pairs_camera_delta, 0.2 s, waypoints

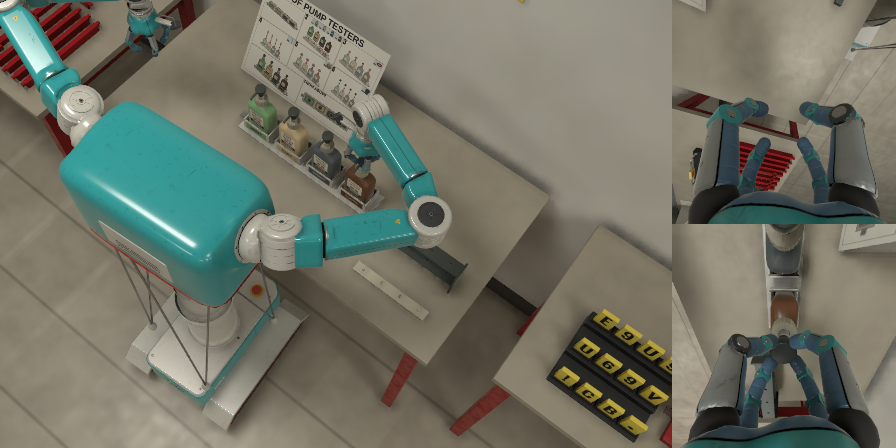R 70 -165 1835, -4 41 91, 99 -10 9, 23, tips 0 -18 123, 17 0 122, 0 18 123, -19 0 123. L -482 -468 1872, -6 43 90, 46 81 -36, 50, tips 0 31 123, 31 0 123, 0 -32 123, -32 0 123. Base. Camera 1796, 4 -42 -91

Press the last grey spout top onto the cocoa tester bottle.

R: position x=+0 y=+2 z=+3 grip=-15 thumb thumb_x=+0 thumb_y=+24 thumb_z=-15 index index_x=-32 index_y=+0 index_z=-23 middle middle_x=-1 middle_y=-33 middle_z=-23 ring ring_x=+34 ring_y=+0 ring_z=-23 | L: position x=+0 y=+0 z=+0 thumb thumb_x=+0 thumb_y=+0 thumb_z=+0 index index_x=+0 index_y=+0 index_z=+0 middle middle_x=+0 middle_y=+1 middle_z=+0 ring ring_x=-1 ring_y=+0 ring_z=+0 | base forward=+0 left=+0 turn_left=+0.0
